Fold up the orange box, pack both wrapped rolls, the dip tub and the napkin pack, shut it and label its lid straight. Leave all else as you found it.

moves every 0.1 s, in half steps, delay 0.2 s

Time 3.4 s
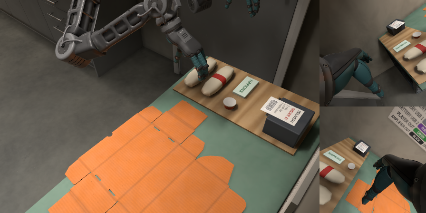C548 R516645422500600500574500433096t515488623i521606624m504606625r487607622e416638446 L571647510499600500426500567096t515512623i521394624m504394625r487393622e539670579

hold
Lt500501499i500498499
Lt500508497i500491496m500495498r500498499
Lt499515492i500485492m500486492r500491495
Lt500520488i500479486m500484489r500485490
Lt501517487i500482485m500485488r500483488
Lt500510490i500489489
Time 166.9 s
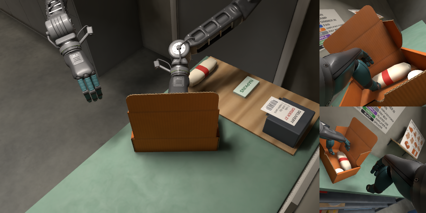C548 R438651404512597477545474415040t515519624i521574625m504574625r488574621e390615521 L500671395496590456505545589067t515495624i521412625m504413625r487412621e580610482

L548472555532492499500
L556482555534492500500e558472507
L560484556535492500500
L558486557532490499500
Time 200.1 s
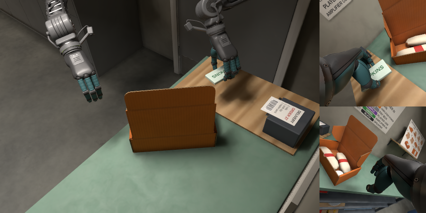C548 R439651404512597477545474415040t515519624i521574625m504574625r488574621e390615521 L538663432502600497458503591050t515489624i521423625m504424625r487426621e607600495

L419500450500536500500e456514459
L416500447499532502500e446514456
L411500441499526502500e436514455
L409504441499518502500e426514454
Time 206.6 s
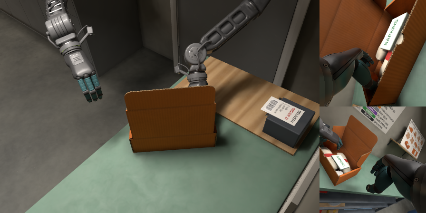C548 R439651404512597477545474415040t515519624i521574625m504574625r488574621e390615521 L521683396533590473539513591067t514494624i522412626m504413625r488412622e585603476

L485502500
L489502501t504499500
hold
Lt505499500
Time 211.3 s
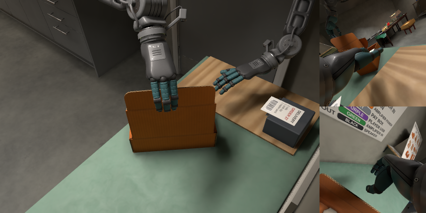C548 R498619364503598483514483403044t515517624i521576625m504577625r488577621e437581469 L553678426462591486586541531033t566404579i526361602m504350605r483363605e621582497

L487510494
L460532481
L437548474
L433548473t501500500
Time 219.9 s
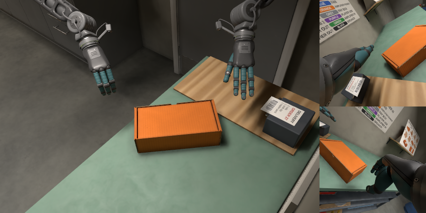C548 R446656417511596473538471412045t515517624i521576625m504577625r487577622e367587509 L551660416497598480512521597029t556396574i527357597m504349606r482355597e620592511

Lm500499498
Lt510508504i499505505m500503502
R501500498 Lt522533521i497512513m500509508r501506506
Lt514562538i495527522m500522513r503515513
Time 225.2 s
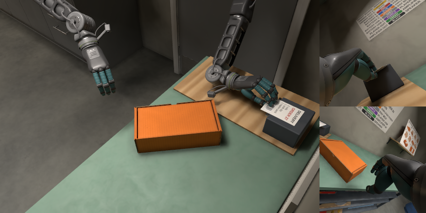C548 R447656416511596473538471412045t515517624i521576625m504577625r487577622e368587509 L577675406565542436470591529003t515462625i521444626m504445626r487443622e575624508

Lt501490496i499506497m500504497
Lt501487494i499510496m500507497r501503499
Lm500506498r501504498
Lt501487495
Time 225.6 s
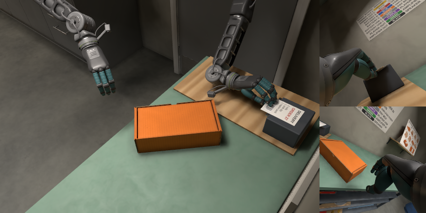C548 R447656416511596473538471412045t515517624i521576625m504577625r487577622e368587509 L578675405565542436471591529000t515460624i521446625m504446625r487449623e575624508

L500498500r500503499
L501480498
L503458497
L507442492
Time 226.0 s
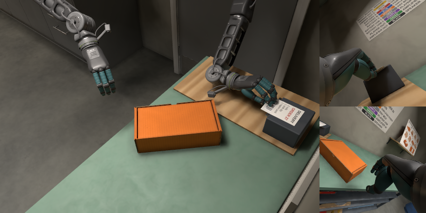C548 R447656416511596473538471412045t515517624i521576625m504577625r487577622e368587509 L578674405565542437471591529000t515459624i521447625m504447625r487449622e577624508

L508436488
L507438492498500499500
L503440497
L493446502500502500500
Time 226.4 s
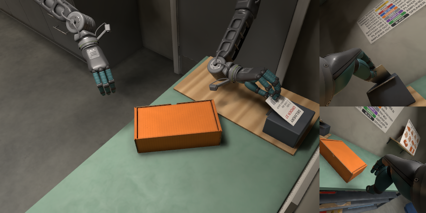C548 R447656416511596473538471412045t515517624i521576625m504577625r487577622e368587509 L579662404565542437470591530000t515459624i521448625m504448625r487452621e584622511

L486454504500504500500
L477468501498506499500e515494500
L465480500498508499500
L442490499500514500500
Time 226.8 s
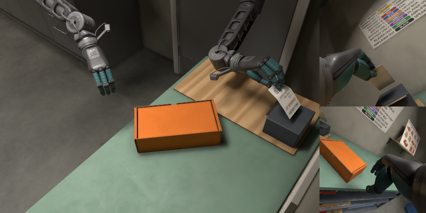C548 R447656416511596473538471412045t515517624i521576625m504577625r487577622e368587509 L578651404564542435471591530000t515458624i521448625m504448625r487452621e589620513

L419498498500522500500
L403500497498526499500
L396500497500528500500
L392500496500530500500
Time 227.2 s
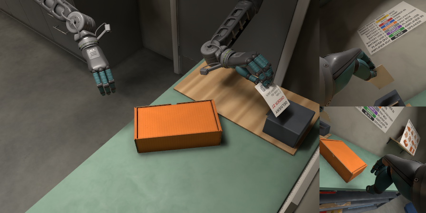C548 R447656416511596473538471412045t515517624i521576625m504577625r487577622e368587509 L563649403555542428475591533000t515459624i521448625m504448625r487452621e586621513

L392502496500532500500
L392502496500532500500
L392500496500530500500e477502478
L392502496500530500500
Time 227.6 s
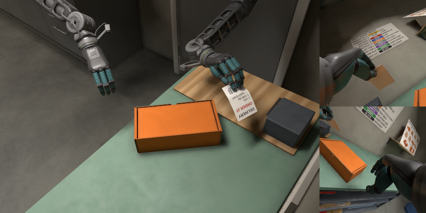C548 R447656416511596473538471412045t515517624i521576625m504577625r487577622e368587509 L539649402538541417483591537000t515458624i521448625m504448625r487452621e581623510

L393500494500530500500
L393502494502530501500
L397500496500530500500
L416500495500524500500
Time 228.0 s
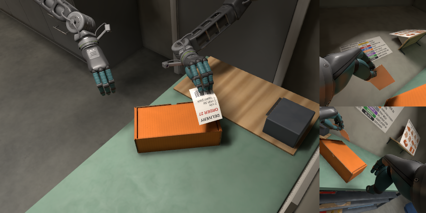C548 R447656416511596473538471412045t515517624i521576625m504577625r487577622e368587509 L515649401519541411492591540000t515458624i521448625m504448625r487452621e574624505

L438504498500518500500
L458514500502514501500
L473520500502510501500
L488514498
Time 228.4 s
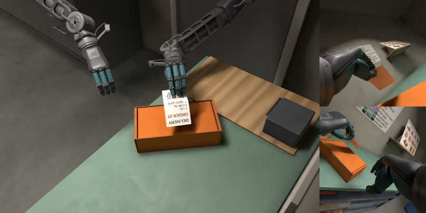C548 R447656416511596473538471412045t515517624i521576625m504577625r487577622e368587509 L497649400504541409499591541000t515458624i521448625m504448625r487452621e568624502

hold
L500500500
hold
Rt500506500i500494500m500494500r500494500 L500502500
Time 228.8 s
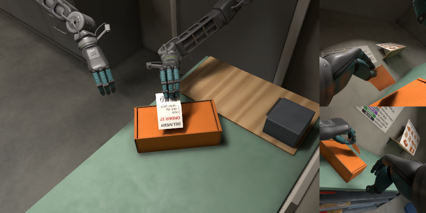C548 R447656416511596473538471412045t515517624i521576625m504577625r487577622e368587509 L494652400501541409500591541000t515458624i521448625m504448625r487452621e567624501

Rt500512500i500488500m500488500r500488500 L502518499
R506500495i500488500m500488500r500487500 L504534499500502500500
R532506476506496502500t500511500i500490500m500489500r500492500 L503534503
R565512453513490506500t500503500i500495500m500495500r500494500 L500528506
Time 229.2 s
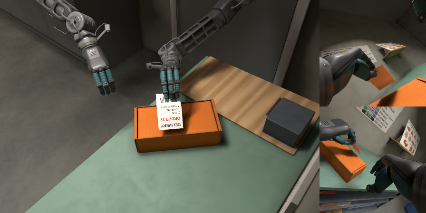C548 R447656416511596473538471412029t515524624i521568625m504569625r487569622e368587509 L495655400501541409500591541000t515458624i521448625m504448625r487452621e566624501

R584514438514488509500t500503500i500497500m500497500 L501526509
R585514436514488509500t500499500i500499500e581484401 L502528515
R585516440517488507500t501505499i500497499m500498499 L499534523
R584514438517490507500t500502500i500499500m501500500 L497536522
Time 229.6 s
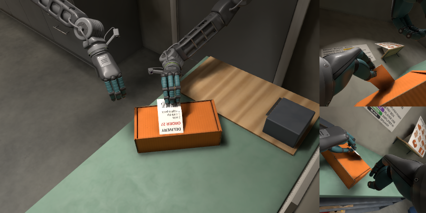C548 R461659406508598482545480413016t515531624i521561625m504561625r487561622e382586490 L495661401500541409500591541000t515458624i521448625m504448625r487452621e564624501

R581516441514490509500t501505499i500497499m500499499 L498536520
R577516446512490508500t501508498i499495499m500497500 L501534517
R567516460509492505500t500500501i500501500m500500501 L501520511
R558516474506496502500t499497501m500501501
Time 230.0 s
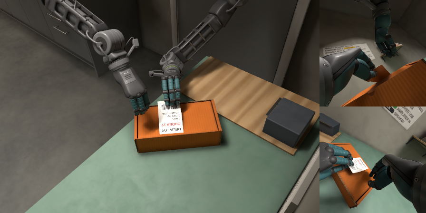C548 R478662393503600494553493415010t515534624i521558625m504560625r487561622e405582474 L494669406500541409500591541000t515458624i521448625m504448625r487452621e561625502

R554524487504498501500
R556530496
R549530503e559510497
R537526503e549508498
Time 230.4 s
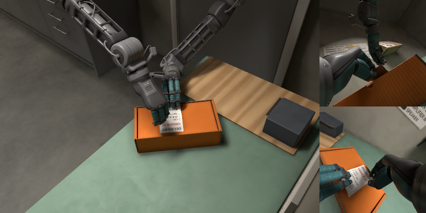C548 R491666389501600499555498417012t515533624i521560625m504560626r487561622e421585471 L494670407500541409500591541000t515458624i521448625m504448625r487452621e561625503

R519526500
R508528500
R502530501
R499536502e526528516
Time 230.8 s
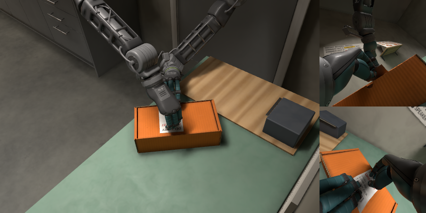C548 R498672389501600499555498417013t515533624i521560625m504560626r487561622e430586472 L495670407500541409500591541000t515459624i521448625m504448625r487452621e560625503

R496538505t500503500e521528515 L498498506r501503499
Rt500506500m500501500e514520510
R494538513499500502500t500507499
Rt500509499
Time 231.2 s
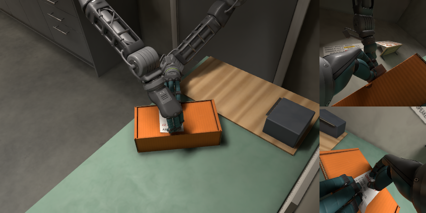C548 R499673387502600499555498417017t515528625i521560625m504560625r487561622e432588473 L494670406500541409501591541000t515459624i521448625m504448625r487450622e560625502

hold
Rt500510498 Lt501491497i500506498m500503499
Rt500511498 L498492508t500497499i500502499m500501499r500501500
Rt500512498 L498488508t500501500i500499500m500499500r500499500
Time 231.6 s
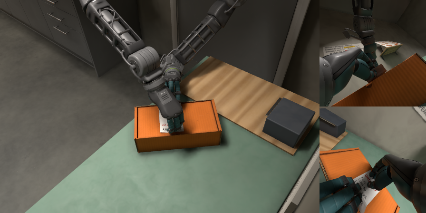C548 R499673388501600500556500417017t515528625i521560625m504561625r487561622e433588473 L495670406500541409501591541000t515459624i521448625m504448626r488451622e560625503

L499490510t500502500i500496500m500496500r500496500
Rt500513497 L500494513t501503499i500494500m500494500r500494500
Rt499514497 L500496513t501505499i500491500m500491500r500492500
Rt499514497 L498496512t500504498r500492499
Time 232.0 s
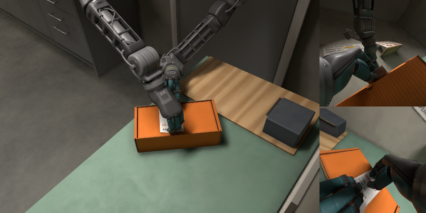C548 R499673388501600500556500417017t515529625i521560625m504561625r487561622e433588473 L494669407500541409500591541005t515466625i521446625m504446625r488449622e561625503

Rt499515496 L498498512r500492500
Rt500516496 L500498515
Rt500516496 L499500516t500497499
Ri500502501 L499500516t500496499
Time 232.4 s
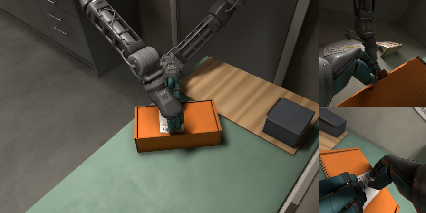C548 R499673387501600499556499417006t514537623i521558624m504559624r487561622e433588473 L494668407500541409500591541021t515474624i521438625m504438625r488438622e562625503

Rt500494502i500505503m500505504 L497500516t499495499
Rt500490503i500507503m500507504r500501500 L497500516t499494499
Rt500488503i500508504m500508505 L497500518t499494499
R488532517t500487503i500510504m500509505 L497500518t499494499
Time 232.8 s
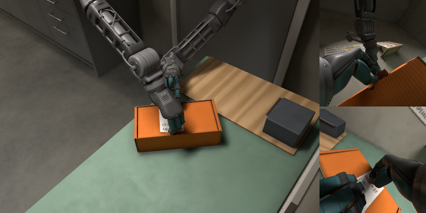C548 R499673387502600497555497417000t515543622i521555623m504556623r487561622e433589473 L495668408500541409500591541020t516472624i521438625m504438625r488437622e562625504

Rt500486503i500511504m500510505 L497500518t499494499
Rt500486503i500513503m500511504 L497500518t499494499
Rt500486503i500514503m500512504 L497500518t499493498
Rt500486503i500515503m500513505 L497500518
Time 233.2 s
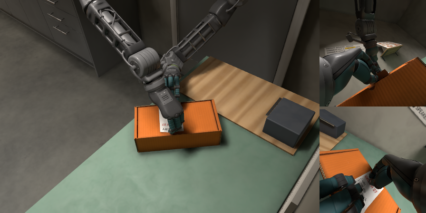C548 R499673387502600497556497417002t515538623i521555624m504556624r487561622e433589473 L494668409500541409500591541018t515471625i521438625m504438625r488437622e562625504

Rt500484503i501515503 L497500518
Rt499484503i501515503m500513505 L499500518
Rt499484503i501515503 L499500518
Rt499489503i500510503m499509504 L499500518
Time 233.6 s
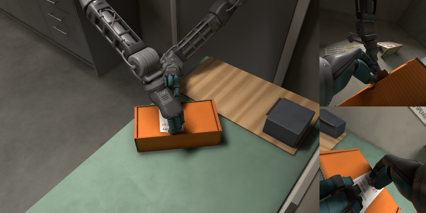C548 R499673387502600498555497417007t516536623i521558624m505558624r487561622e433589473 L494668410500541409500591541017t514470624i521438625m504438625r488437622e563626505

Rt499499501i500502501m499503502 L497500518
Rt500505499i500498500m500500501 L497500518t500495498
Rt500507498i500497499m500499500 L497500518t501498500
Rt500506498 L501502511t501503501
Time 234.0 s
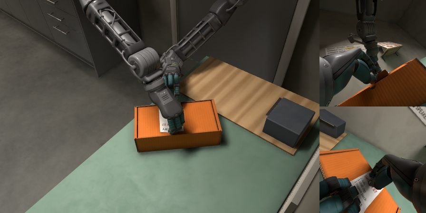C548 R499673387502600498555497417008t516536623i521559625m504558624r487561622e433589473 L494668412500541409500591541012t514465623i521438625m504438625r488437622e563626506

Rt500504499
Ri500499500m500501501
Rt500498501i500500501
hold
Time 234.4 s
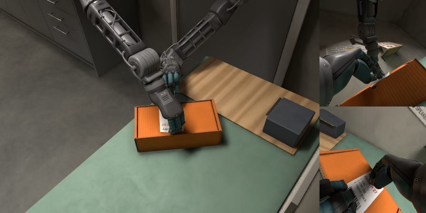C548 R499673386503600497556496417001t516541622i521557623m504557623r487561622e433589473 L494668412500541409500591541015t515468624i521438625m504438625r488437622e564626506

hold
Rt499497501m500502502
Rt499496501i500501501 L498502508
Rt499495502m500503502 L498504512
Ri500502501 L498506514
Rt499494502
hold
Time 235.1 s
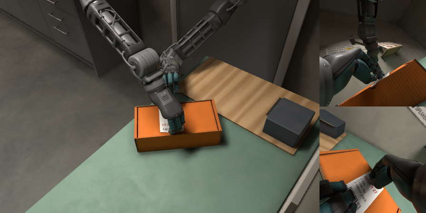C548 R500673386503600497555496417001t516541622i521557624m504556623r487561622e433589473 L494668413500541409500591541015t515468624i521438625m504438625r488437622e564626507

Ri500502501m500503502
Rt499493502
R488524519 L497496522
R488512519i500503501 L495488549
R488500517 L498486556
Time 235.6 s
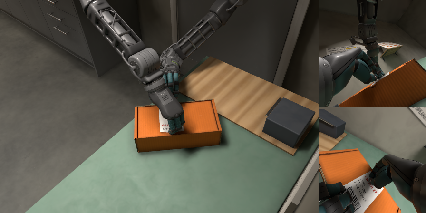C548 R499673387503600497555496417002t516540622i521558624m504557624r487561622e433589473 L494668414500541409500591541015t515468624i521438625m504438625r488437622e564626507

R492488512m500501501 L500488540
R497484503 L506488523500500500500
Rt500499500m500501500 L509488517502500501500
R500496519 L526482523506502500500
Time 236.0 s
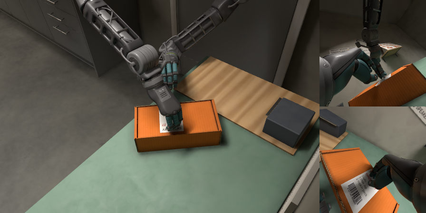C548 R498671389501600499555498417011t515534624i521560625m504560625r487561622e428588472 L494665424500542409500591542015t515468624i521438625m504438625r488437622e569626513

R495498549 L550472534511502499500
R493498565 L565464541515504500500
R495498565 L568460544515504500500
R498504547 L551470532511502499500
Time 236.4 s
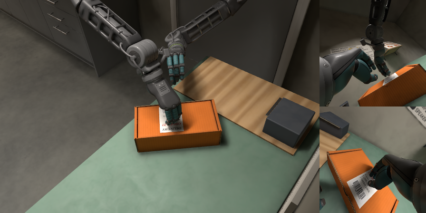C548 R497670397501600499555498417012t515533624i521560625m504561625r487561622e419588474 L504660431499549413501587549015t515468624i521438625m504438625r488437622e583623519

R499514525 L523486513e530484503
R498524508 L502496501500500500500
R498528499 L499500498
R500524500
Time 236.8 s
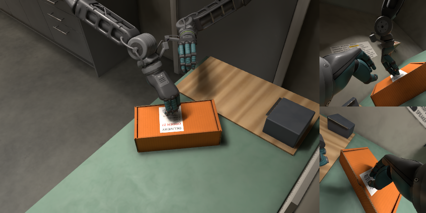C548 R497673404501600499555498417012t515533624i521560625m504561625r487561622e415591476 L510656435498553415502585553015t515468624i521438625m504438625r488437622e592619521

hold
Ri501501501
hold
hold
Ri500502501m499503502
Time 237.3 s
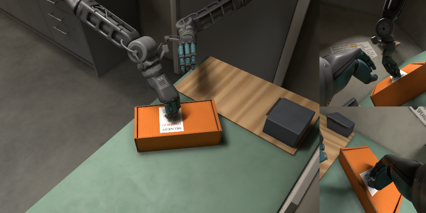C548 R497674403502600498555498417012t515532624i521559625m504559625r487561622e416591476 L510656435498553415502585553015t515468624i521438625m504438625r488437622e592619521

hold
Rt500502500i500503501 L502500499
Rm500504502 L503500497
hold
Ri501504501
R498518506m500504502
Rt501502500m500505502 Lt500504501i500497501m500497500r500497500
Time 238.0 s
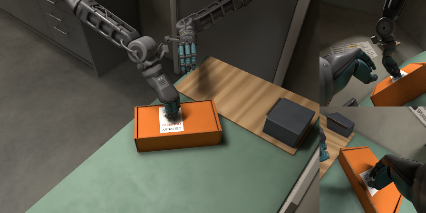C548 R497674403501600498555498417012t515532624i521559625m504559625r487561622e416591476 L510656434498553415502585553015t515468624i521438625m504438625r488437622e592619521

R498506506i500504501e499496498 Lt500516501i500485501m500485500r500486500
R499490504e494490494 Li500485500m500485500
R501482490500502500500i500503501e500488492 Lr500489500
R503484470t499499500i500499500m500499500
R506494447i500498499m500497499
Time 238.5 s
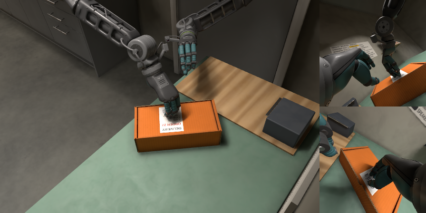C548 R497672403501600499555498416014t516534624i521563626m504564627r487561622e415590475 L511656434498553415502585553044t515483625i521424625m504423625r488424622e593619521

R507500431i500497499
R504504440
R502508465
R500518487
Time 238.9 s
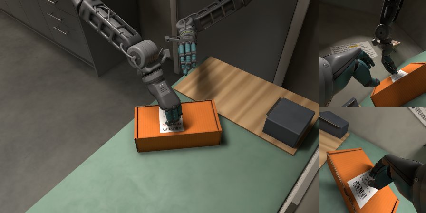C548 R498671390501600499555498416013t515533624i521561625m504561626r487561622e426588472 L511656434498553415502585553047t515484625i521422625m504422625r488422622e592619521

R499526496
R500520500
R496520505
hold
